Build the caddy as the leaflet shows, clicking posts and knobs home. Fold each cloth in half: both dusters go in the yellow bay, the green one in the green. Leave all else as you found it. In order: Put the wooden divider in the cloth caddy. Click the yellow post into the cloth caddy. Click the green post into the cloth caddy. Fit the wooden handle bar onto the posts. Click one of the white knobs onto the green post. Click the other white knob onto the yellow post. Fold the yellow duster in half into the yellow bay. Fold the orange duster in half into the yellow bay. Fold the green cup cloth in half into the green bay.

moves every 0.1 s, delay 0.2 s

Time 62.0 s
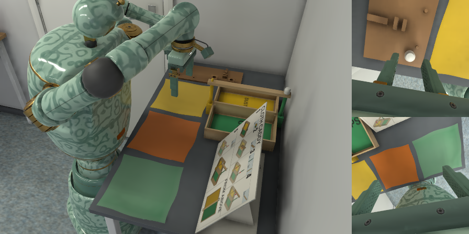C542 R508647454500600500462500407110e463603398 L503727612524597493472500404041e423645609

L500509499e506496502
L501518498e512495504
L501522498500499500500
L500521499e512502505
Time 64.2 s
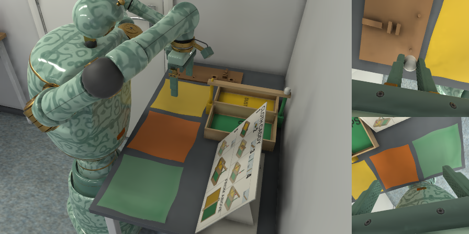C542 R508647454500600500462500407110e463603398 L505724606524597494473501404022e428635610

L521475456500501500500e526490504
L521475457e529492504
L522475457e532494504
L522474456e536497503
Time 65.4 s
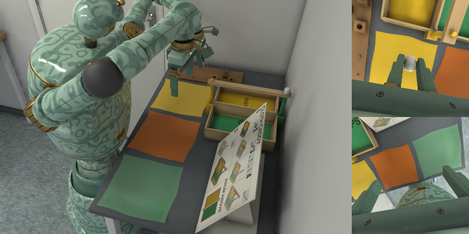C542 R508647454500600500462500407110e463603398 L534692549523597494473500404022e483640610

L516504468
L511505479
L504504490
hold
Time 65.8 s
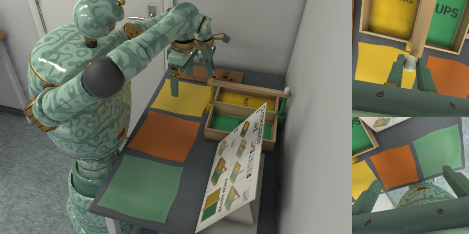C542 R508648454500600500462500407110e463603398 L542693533523597493474499404022e503663600

hold
hold
L500502501500501499500
L500503501499501499500
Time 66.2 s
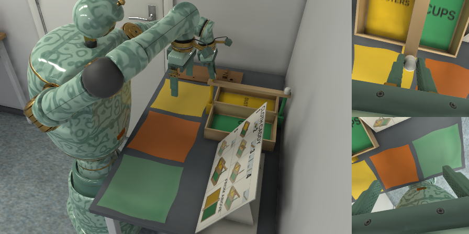C542 R508647454500600500462500407110e463603398 L543694532524597493473500404022e503663599

L499504501
L499505501
L500507501
L499507500
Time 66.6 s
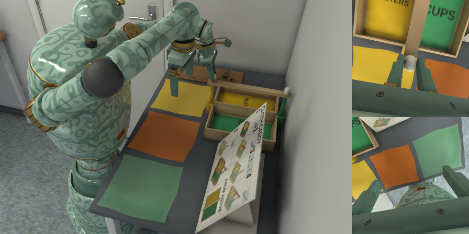C542 R508647454500600500462500407110e463603398 L543696532524597492473499404022e502663600

L499507500
L499507500
L500509500
L500511500
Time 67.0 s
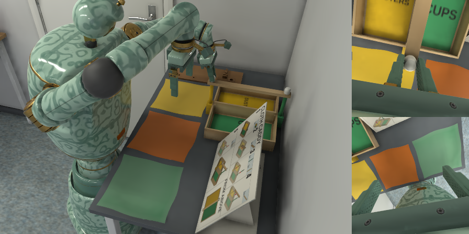C542 R508647454500600500462500407110e463603398 L543698532525596492473499404022e501663601

hold
hold
L500506500
L499502500
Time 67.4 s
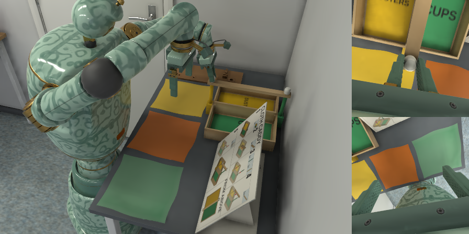C542 R508647454500600500462500407110e463603398 L543698532526596492473499404022e501663601

L500499500
L499498500
L499498500
hold
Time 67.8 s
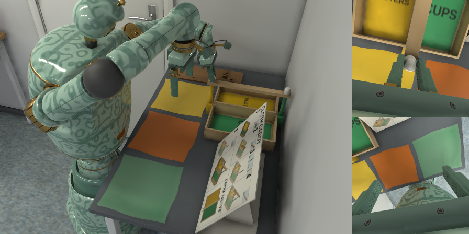C542 R508647454500600500462500407110e463603398 L543698532525597492473499404022e501664601

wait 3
L499498500500500500522
L499499500
hold
hold
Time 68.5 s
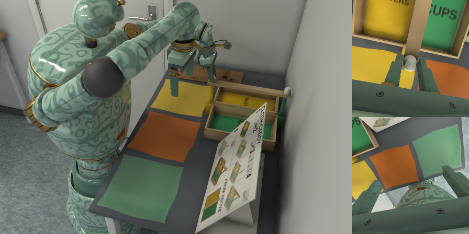C542 R508647454500600500462500407110e463603398 L543698532525597492473499404044e501663601

hold
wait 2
R503505495499503499460 L497488501
R506510489499506499460 L494476499500501500514
R509515484499509499460 L490473488501505500500
